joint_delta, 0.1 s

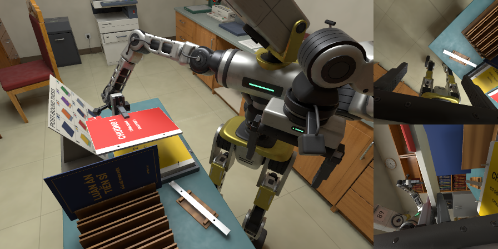R joints 29 96 -90 77 24 99 -64, 262 -442 221, 42 90 9, 15 2 -99, 7. L joints 129 35 -98 100 -56 99 -115, 383 128 433, 0 0 -100, 0 -100 0, 110. Torso joints 475. Base. Camera 707 123 755, -65 -41 -64, -54 84 1

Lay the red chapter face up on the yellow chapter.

R444464440507528467415493 L500501500501500500500500 B500500500
